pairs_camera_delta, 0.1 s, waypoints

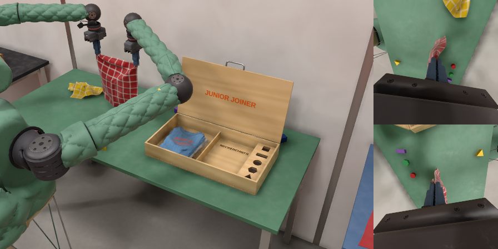R -252 -309 1909, 0 82 57, -53 48 -70, 2. L -473 -386 2024, 1 83 56, 59 -45 67, 2. Base. Camera 1172, 0 -83 -56

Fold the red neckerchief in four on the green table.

R: position x=+8 y=-17 z=+2 rotation rx=-0.1 ry=-1.0 rz=-1.3 grip=+2 | L: position x=-2 y=-13 z=-2 rotation rx=+0.3 ry=-4.3 rz=-2.6 grip=+2 | base forward=+0 left=+1 turn_left=+0.0
